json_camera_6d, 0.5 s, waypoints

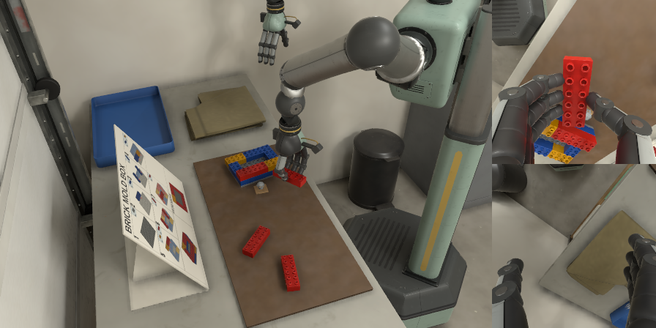R 108 -405 1592, 6 77 64, -52 57 -64, 126, tips 0 -75 145, 23 74 147, 0 74 147, -23 74 147. L 126 23 1286, 5 78 62, -62 52 -59, 25, tips 0 24 144, 23 -20 147, 0 -19 146, -23 -19 146. Base. Camera 938, -6 -77 -64
{"right": {"position": [0.108, -0.405, 1.592], "rotation": [0.850, 0.296, -0.435, -0.523, 0.566, -0.637], "gripper": 0.126, "thumb": [0.000, -0.075, 0.145], "index": [0.023, 0.074, 0.147], "middle": [0.000, 0.074, 0.147], "ring": [-0.023, 0.074, 0.147]}, "left": {"position": [0.126, 0.023, 1.286], "rotation": [0.785, 0.354, -0.508, -0.617, 0.517, -0.593], "gripper": 0.025, "thumb": [0.000, 0.024, 0.144], "index": [0.023, -0.020, 0.147], "middle": [0.000, -0.019, 0.146], "ring": [-0.023, -0.019, 0.146]}, "base": [0.000, 0.000, 0.000]}

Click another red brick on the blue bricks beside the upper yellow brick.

{"right": {"position": [0.108, -0.405, 1.592], "rotation": [0.850, 0.296, -0.435, -0.523, 0.565, -0.638], "gripper": 0.126, "thumb": [0.000, -0.075, 0.145], "index": [0.023, 0.074, 0.147], "middle": [0.000, 0.074, 0.147], "ring": [-0.023, 0.074, 0.147]}, "left": {"position": [0.091, -0.049, 1.378], "rotation": [0.549, 0.508, -0.663, -0.834, 0.379, -0.400], "gripper": 0.011, "thumb": [0.000, -0.009, 0.129], "index": [0.023, -0.002, 0.140], "middle": [0.000, -0.003, 0.140], "ring": [-0.023, 0.000, 0.139]}, "base": [0.000, 0.000, 0.000]}
